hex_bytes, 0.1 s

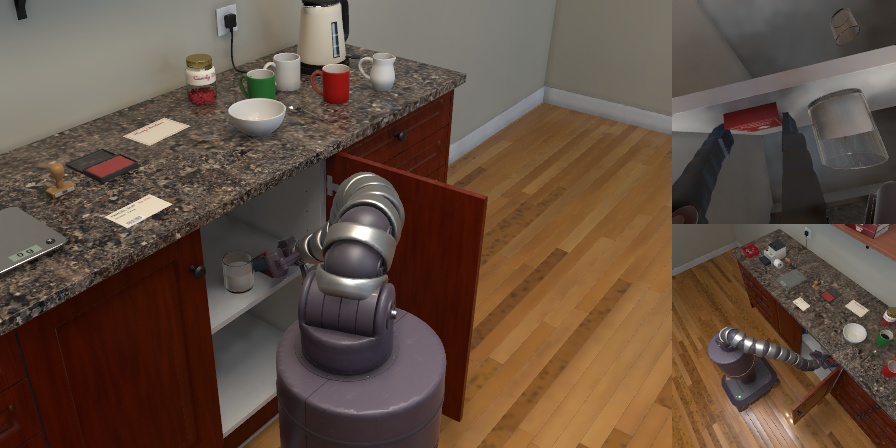R -222 1193 1755, -68 54 49, -62 -7 -78, 88. Camera 1741, 0 52 86, 100 0 0

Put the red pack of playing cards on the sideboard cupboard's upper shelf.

7F57FB8038008008003E8
